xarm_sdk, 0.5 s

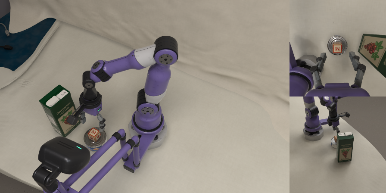R 155 124 876, 0 17 -99, 100 5 1, 64. Camera -244 468 1680, 29 -53 -79, -88 -48 0
arm.set_servo_cartesian([155.1, 124.4, 876.4, 179.3, -9.7, 92.9])
arm.set_gripper_position(662)

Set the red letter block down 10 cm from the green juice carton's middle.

arm.set_servo_cartesian([153.5, 127.1, 866.2, 180.2, -10.2, 91.0])
